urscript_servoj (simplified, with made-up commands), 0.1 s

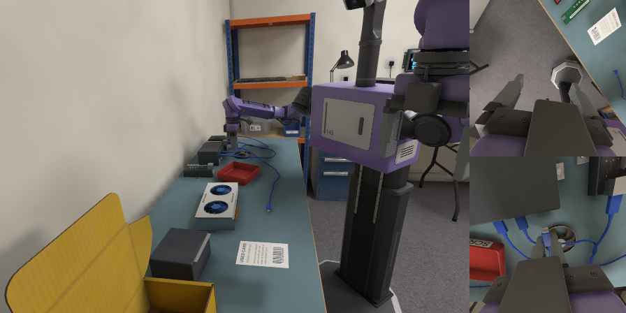R joints 131 129 61 123 -56 -136 88, 278 -529 63, 0 1 -100, -63 -78 -1, 16. L joints 163 59 38 92 -10 -132 70, 447 394 341, 0 0 -100, 0 -100 0, 94. Torso joints 733. Base. Camera 866 583 507, -43 -82 -37, -87 49 -6
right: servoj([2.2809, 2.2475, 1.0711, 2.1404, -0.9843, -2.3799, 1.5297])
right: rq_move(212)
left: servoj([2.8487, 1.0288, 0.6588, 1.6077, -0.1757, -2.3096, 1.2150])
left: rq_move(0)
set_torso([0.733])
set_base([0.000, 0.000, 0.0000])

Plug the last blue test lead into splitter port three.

right: servoj([2.3311, 2.2155, 1.0179, 2.0720, -1.0347, -2.3460, 1.4826])
right: rq_move(255)
left: servoj([2.8521, 1.0312, 0.6574, 1.6095, -0.1749, -2.3118, 1.2163])
set_base([0.000, 0.000, -0.0002])
